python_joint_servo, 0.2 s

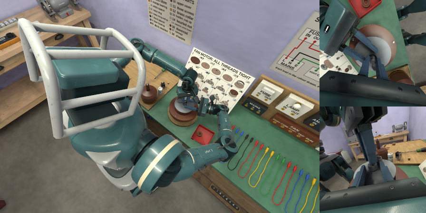R joints 58 27 -86 52 -19 85 -115, 458 -57 132, -40 91 -7, 92 40 -1, 40. L joints 94 4 -106 81 -84 75 -52, 451 -43 158, 0 0 -100, -79 62 0, 18. Torso joints 453. Base. Camera -10 -288 928, 36 37 -85, 67 -74 -3
right.servo_j([1.018, 0.477, -1.494, 0.906, -0.328, 1.482, -1.998])
right.gripper.move(0.040)
left.servo_j([1.635, 0.074, -1.852, 1.421, -1.464, 1.310, -0.912])
left.gripper.move(0.018)
torso.move(0.453)
base.move(0.000, 0.000, 0.000)

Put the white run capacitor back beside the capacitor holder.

right.servo_j([1.015, 0.479, -1.492, 0.929, -0.331, 1.461, -1.994])
left.gripper.move(0.000)
